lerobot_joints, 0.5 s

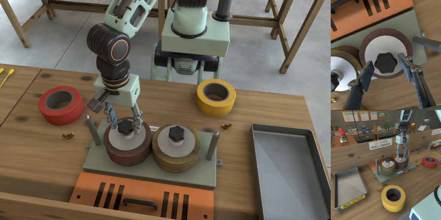R joints -6 35 -30 98 21 53 153, 523 -144 160, 1 0 -100, -10 -100 0, 62. Torso joints 388. Base. Camera 909 30 729, -63 -9 -77, -15 99 1
{"j1.pos": -6.1, "j2.pos": 34.5, "j3.pos": -30.3, "j4.pos": 97.5, "j5.pos": 21.3, "j6.pos": 53.1, "j7.pos": 152.8, "grip.pos": 45, "t1.pos": 387.5, "forward.pos": 0.0, "left.pos": 0.0, "turn_left.pos": 0.0}

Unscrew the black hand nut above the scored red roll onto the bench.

{"j1.pos": -11.1, "j2.pos": 36.7, "j3.pos": -37.7, "j4.pos": 97.5, "j5.pos": 27.1, "j6.pos": 54.6, "j7.pos": 171.0, "grip.pos": 27, "t1.pos": 388.4, "forward.pos": 0.0, "left.pos": 0.0, "turn_left.pos": 0.0}
